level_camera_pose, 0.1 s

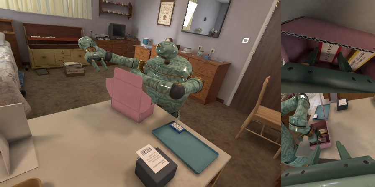R -206 310 903, 63 61 -48, -61 0 -79, 50. L -26 530 861, -17 96 -23, 81 0 -59, 57. Base. Camera 550, 6 45 89, 99 -13 0
R449578476563561452439500421050 L494633465483596477581500441057 B500500500

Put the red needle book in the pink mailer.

L494632465483596477581500441071
